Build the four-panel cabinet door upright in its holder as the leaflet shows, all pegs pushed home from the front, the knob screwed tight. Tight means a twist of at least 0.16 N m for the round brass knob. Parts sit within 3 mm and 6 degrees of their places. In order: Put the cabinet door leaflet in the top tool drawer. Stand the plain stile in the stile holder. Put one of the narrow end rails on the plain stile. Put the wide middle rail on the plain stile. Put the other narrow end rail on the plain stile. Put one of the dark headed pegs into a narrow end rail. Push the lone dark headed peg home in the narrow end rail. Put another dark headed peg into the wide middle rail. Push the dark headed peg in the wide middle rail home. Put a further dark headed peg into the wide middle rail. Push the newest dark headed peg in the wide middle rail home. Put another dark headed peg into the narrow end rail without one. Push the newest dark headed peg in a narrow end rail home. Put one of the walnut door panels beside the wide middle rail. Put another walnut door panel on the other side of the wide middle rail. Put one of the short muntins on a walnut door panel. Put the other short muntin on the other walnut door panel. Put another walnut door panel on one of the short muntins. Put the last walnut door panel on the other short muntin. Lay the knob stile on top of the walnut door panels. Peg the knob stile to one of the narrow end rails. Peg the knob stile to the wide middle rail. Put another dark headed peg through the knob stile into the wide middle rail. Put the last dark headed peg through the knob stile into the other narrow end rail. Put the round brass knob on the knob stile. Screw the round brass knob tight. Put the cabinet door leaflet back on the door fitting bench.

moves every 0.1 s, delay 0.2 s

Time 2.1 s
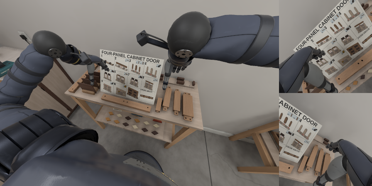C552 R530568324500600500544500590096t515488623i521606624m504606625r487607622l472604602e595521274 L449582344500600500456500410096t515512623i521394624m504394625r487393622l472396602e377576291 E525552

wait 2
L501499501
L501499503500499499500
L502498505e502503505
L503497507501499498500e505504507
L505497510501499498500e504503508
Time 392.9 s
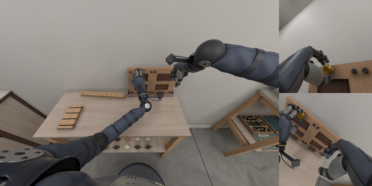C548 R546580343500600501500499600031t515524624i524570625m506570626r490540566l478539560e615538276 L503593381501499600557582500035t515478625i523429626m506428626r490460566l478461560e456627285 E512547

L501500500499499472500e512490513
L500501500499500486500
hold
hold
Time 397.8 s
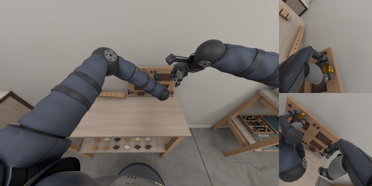C548 R546580343500600501500499600031t515524624i524570625m506570626r490540566l478539560e615538276 L503593382500500600598481500021t515472625i524437626m506436625r490457556l478459551e470542326 E512547

hold
hold
Lt500491498i499506498m500503499
L500500500500501497500t500498500i500501500m500501500e493505503
L500500499500501488500t500501500i500499500m500499500e482507506
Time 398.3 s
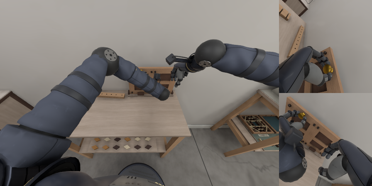C548 R546580343500600501500499600031t515524624i524570625m506570626r490540566l478539560e615538276 L503593382500500600598481500021t515472624i524437626m506436625r490457556l478458551e470542326 E512547

L500500500500500476500t500502500i500498500m500498500
L499500500501500462500t501503500i499497500m500497500
L500500500501500452500t501505500i499493500m500495500r500501501l500501501
L500500500500500448500t500503500i500492499m500495500r500502504l501502503
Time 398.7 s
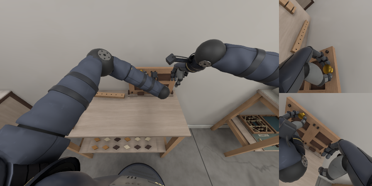C548 R546580343500600501500499600031t515524624i524570625m506570626r490540566l478539560e615538276 L503593382500500600590456500025t514475625i524435626m506434626r490457556l478458551e460544329 E512547

L499500500501500448500i500495499r500501503l501502505
L498500500501500447500i500499499r500501506
L499500500501501447500r500501505l500500503
L500500500501501447500r500500504l500500503
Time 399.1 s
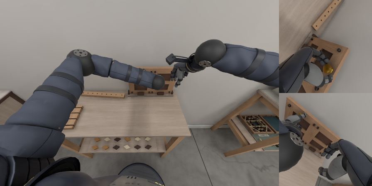C548 R546580343500600501500499600031t515524624i524570625m506570626r490540566l478539560e615538276 L503593382499500600542409500035t515478625i524427626m506429626r490459559l478460554e444547330 E512547

L500500499501501447500r500500502
L500501499501501447500r500500502
L500501500501501447500e455538478
L499501500502501447500l501500501e464539476
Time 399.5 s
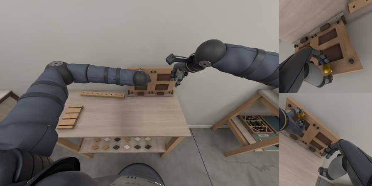C548 R546580343500600501500499600031t515524624i524570625m506570626r490540566l478539560e615538276 L503593382499500600453411500035t515478625i523428625m506429626r490459564l478460558e415562325 E512547

L500501499502501448500r500500501
L501502498501501449500l501501501
L501502499501501449500
L501502499502500452500e508571462
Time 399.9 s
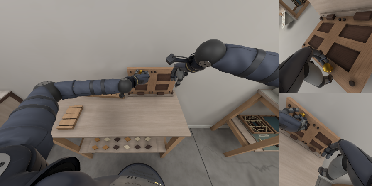C548 R546580343500600501500499600031t515524624i524570625m506570626r490540566l478539560e616538276 L503593382499500600407463499035t515478625i523428625m506429626r490460566l479460559e405576317 E512547

L500503499502500456500
L501502499502500458500
L500504499502500460500e538556460
L500504499501499461500e536537473
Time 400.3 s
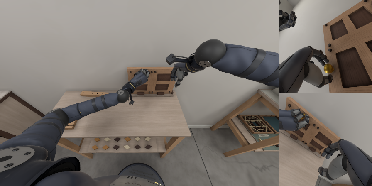C548 R546580343500600501500499600031t515524624i524570625m506570626r490540566l478539560e616538276 L503592382500501600406534500035t515478625i523428625m506429626r490460566l479461560e407604301 E512547

L501502500501499457500e535523486
L501501500501499451500
L503501499501500447500
L503501498501500446500
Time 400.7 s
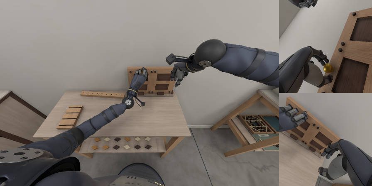C548 R546580344500600501500499600031t515524624i524570625m506570626r490540566l478539560e615538277 L502593382500501600443582499035t515478625i523428625m506429626r490460566l479461560e421622289 E512547

L502500498501500447500
L501500499501499447500
L501500500500499446500
L502500500500499447500e545493505
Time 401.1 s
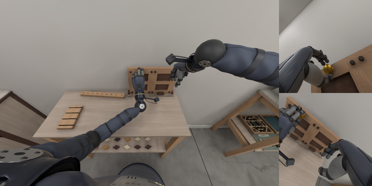C548 R546580343500600501500499600031t515524624i524570625m506570626r490540566l478539560e615538276 L502593382501500600520598500035t515478625i523428625m506429626r490460566l479461560e441627287 E512547

L502501500500499454500e528488514
L501501500500499465500e516488515
L500501500499500479500e508492510
L500500500499500492500
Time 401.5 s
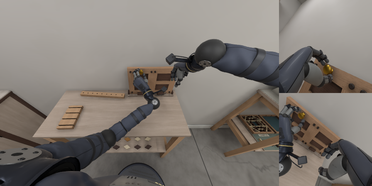C548 R546580343500600501500499600031t515524624i524570625m506570626r490540566l478539560e615538276 L503593382500499600582557500035t515478625i523428625m506429626r490460566l479461560e459624289 E512547

hold
hold
Lt500498500i500501500m500502500
Lt500494500i500505500m500506500
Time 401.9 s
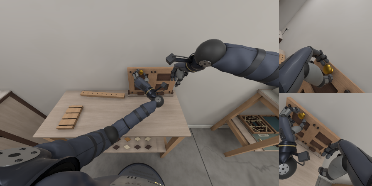C548 R546580344500600501500499600031t515524624i524570625m506570626r490540566l478539560e615538276 L503593382500500600591541500035t515478625i523428625m506429626r490460566l479461560e461622291 E512547

hold
Lt500495500i500505500m500506500
Lt500500499i500505500m500506500
Li500505500m500503500
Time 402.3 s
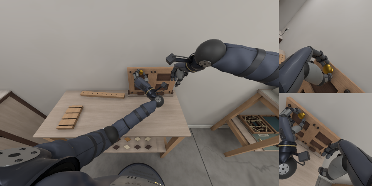C548 R546580343500600501500499600031t515524624i524570625m506570626r490540566l478539560e615538276 L503593382500500600591541500026t515474625i523433625m506434626r490460566l479461560e461622291 E512547

Li500505500m500500499
Lt501496500i500500499m500503499
Lt501491499i500501499m500505498r500500498l500500498
Lt501490498i500502499m500506498r500500497
Li499503499l501500497
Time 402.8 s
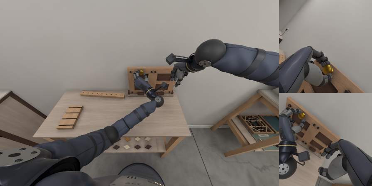C548 R546580343500600501500499600031t515524624i524570625m506570626r490540566l478539560e615538276 L503593382500500600591541500023t515474624i524436625m507436626r490460566l479461560e462622291 E512547

L500500499500500508500i499504499r500500497
L501500499499501520500r500500497l501499497
L501500500499501534500r500500497
L500500500500501545500
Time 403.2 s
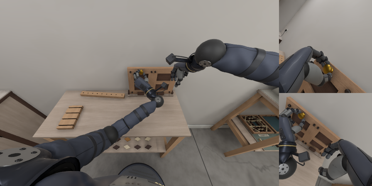C548 R546580343500600501500499600031t515524624i524570625m506570626r490540566l478539560e615538276 L503593382500500600589545500022t515473624i523436625m507436626r490460563l479461557e460622291 E512547

R500500500 L500500500500501551500t499492498r500499497l500500498
L500500500500500553500l500500498
L500500500500500553500r500499497l500500498e446487509
L500500500499501553500t499490498i500505499m499506498l500499498
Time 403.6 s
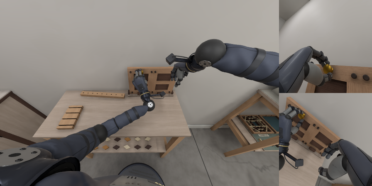C548 R546580343500600501500499600031t515524624i524570625m506570626r490540566l478539560e615538276 L503593382501501600545589499022t516473624i523436625m507437626r490460560l479460554e444623294 E512547

L500500500499501553500t499489498m499507498r500499498
L500501500500501553500e453475508
L500501500500501552500r499499499l500499499
L499500500499500550500r499499499e464465514
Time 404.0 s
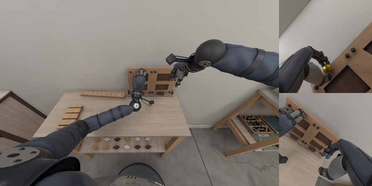C548 R546580343500600501500499600031t515524624i524570625m506570626r490540566l478539560e615538276 L503593382500501600467594499021t516473624i524436625m506437626r490459557l479459552e422616298 E512547

L499500500499500548500t499490497e469454522
L500499501499501548500
L500499501499501548500e485438530
L500499501499500549500t499491498m500506498r500499500
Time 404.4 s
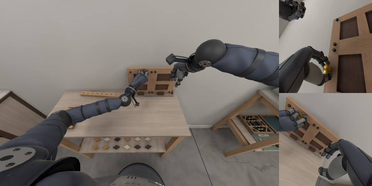C548 R546580344500600501500499600031t515524624i524570625m506570626r490540566l478539560e615538276 L503593382500500600411545500021t515472624i524436625m506436626r490458556l478458551e406600305 E512547

L499500501499500551500t498493498i499503499m501505498
L500500500498500553500
L500500500498500553500e528436525
L500499500498500553500
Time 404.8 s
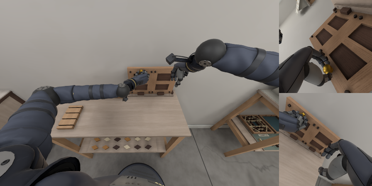C548 R546580343500600501500499600031t515524624i524570625m506570626r490540566l478539560e615538276 L503593382500499600404472500021t515473624i524436625m506437626r490457556l478458551e404573317 E512547

L500499500498500553500
L500499500499500554500t499491498
L500499500499500554500t499490498i499504499m499506498e558462509
L501499500499499553500t500489498
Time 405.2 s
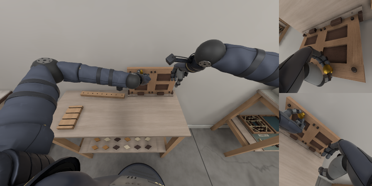C548 R546580343500600501500499600031t515524624i524570625m506570626r490540566l478539560e615538276 L503594382501500600454411500022t515473624i524437625m507437626r490457556l478458551e419549326 E512547

L502499500499499552500m500507498
L502500499499499552500t500489497i499505499m500507497e557497500
L501500499499500553500
L501501499499500553500
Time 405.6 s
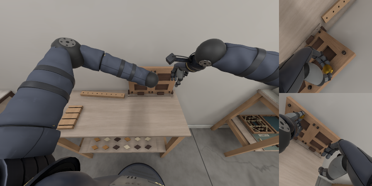C548 R546580343500600501500499600031t515524624i524570625m506570626r490540566l478539560e615538276 L502593382501500600533405500021t515472624i524436625m506436626r490457556l478458551e444536329 E512547

L502500499500500549500
L502500499500500540500e530514495
L501500499500500528500e514517499
L500501500500500513500t499492498i500503499m500505498
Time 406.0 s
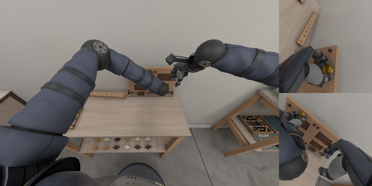C548 R546580343500600501500499600031t515524624i524570625m506570626r490540566l478539560e615538276 L503593382501501600590457500021t515473624i523437625m506437626r490457556l478458551e466538326 E512547

L500501500t499493498
hold
L501500499500500500500
hold
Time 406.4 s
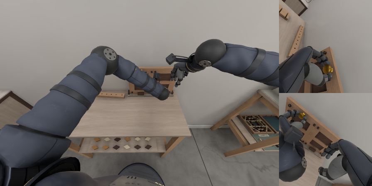C548 R546580343500600501500499600031t515524624i524570625m506570626r490540566l478539560e616538276 L503593382501501600598481500021t515473624i524437625m506437626r490457556l478458551e470542325 E512547

hold
Lt499495499i499502499m500503499e497505502
L501500500500500497500t500499500i500501500m500501500
L500500500500500487500t500501500i500499500m500499500e486506505
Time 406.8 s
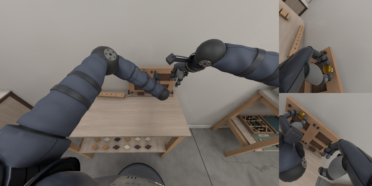C548 R546580343500600501500499600031t515524624i524570625m506570626r490540566l478539560e615538276 L503593382500501600598481500022t515473624i524436625m506436626r490457556l478458551e469542326 E512547

L500500500501500476500t500503500i500498500m500498500
L499501500501500463500t500504500i500496500m500497500
L500500500500500452500t500505500i500494500m500494500r500501501l500500501
L500500500500500448500t500502500i500495500m500494499r500502503l500501504
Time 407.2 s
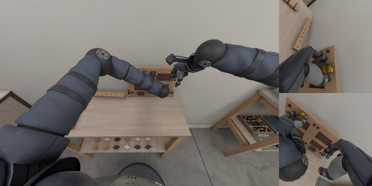C548 R546580343500600501500499600031t515524624i524570625m506570626r490540566l478539560e615538276 L503593382500500600590456500026t514475624i524434625m506434626r490457556l478458551e464544328 E512547

L498499500501500447500m500496499r500501503l500501503
L498500500501500447500r500501506l501502505
L499500500501500447500l501500503
L500500500501501447500r500500503l500500503
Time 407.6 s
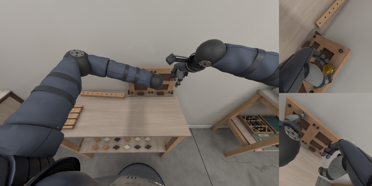C548 R546580343500600501500499600031t515524624i524570625m506570626r490540566l478539560e615538276 L503593382500500600532405500035t514478624i524429625m506428625r490458559l478459554e444546330 E512547

L500500500501501447500m500501500r500500502l500500502
L499500499501501447500r500500502
L499501499501501447500r500500502
L500501499501501447500l501500501e464541476
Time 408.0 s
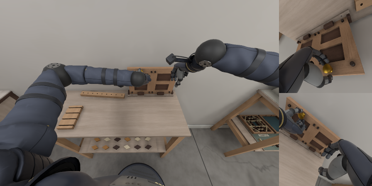C548 R546580343500600501500499600031t515524624i524570625m506570626r490540566l478539560e615538276 L503593382499501600453412500034t514478624i524429625m506428625r490459564l478460558e420557327 E512547

L500501499501500447500r500501501
L501501499501501449500
R500500500 L501502499502501451500r500501501l500501501
L501502499502500455500e507568463
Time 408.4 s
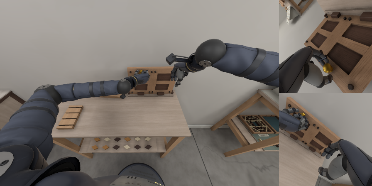C548 R546580343500600501500499600031t515524624i524570625m506570626r490540566l478539560e616538276 L503593382499502600404472500034t514478624i524429625m506429625r490459565l479460559e405576317 E512547

L500502499501500458500
L501501499502500459500e531566457
L500503499501499461500
L500504500501499462500e540543467
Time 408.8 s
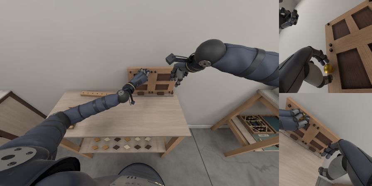C548 R546580344500600501500499600031t515524624i524570625m506570626r490540566l478539560e615538276 L503592382501501600408539500034t514478624i524429625m506429625r490460566l478461560e406604302 E512547

L500503500501499460500e535526481
L501501499501499455500
R500500500 L502501499501500450500
L503501499501500447500
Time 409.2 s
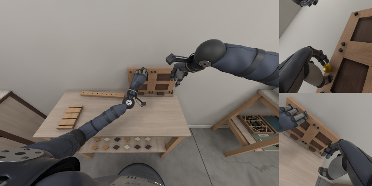C548 R546580344500600501500499600031t515524624i524570625m506570626r490540566l478539560e615538277 L502593382500501600446584499034t514478624i524429625m506429625r490460566l478461560e422623288 E512547

L503500499501499447500
L502500499501499447500
L501500499500499446500
L501500500500499446500e549495501
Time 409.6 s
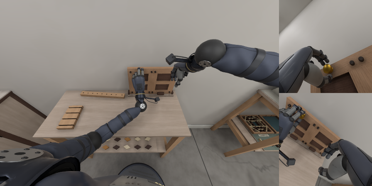C548 R546580343500600501500499600031t515524624i524570625m506570626r490540566l478539560e615538276 L503593382501500600522598499034t514478624i524429625m506429625r490460566l478461560e440627286 E512547

L501500500500499450500e534489511
L501501500499500461500e519487515
L501501500499500474500e510490512
L500500500499499487500
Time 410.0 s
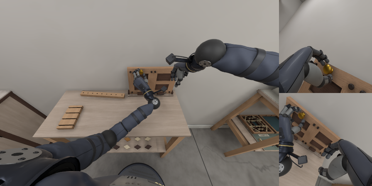C548 R546580343500600501500499600031t515524624i524570625m506570626r490540566l478539560e615538276 L503593382501499600583555500034t514478624i524429625m506429625r490460566l478461560e459625287 E512547

hold
hold
hold
Lt501496500i500505500m500505500
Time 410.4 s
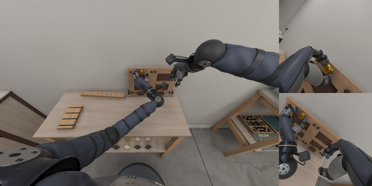C548 R546580343500600501500499600031t515524624i524570625m506570626r490540566l478539560e615538276 L503593382500501600591540500034t514478624i524429625m506429625r490460566l478461560e462623290 E512547

hold
Lt500496500i500505500m500505500
Lt500496500i500505500m500505500
Li500505500m500505500
Lt500501500i500503500m501500500
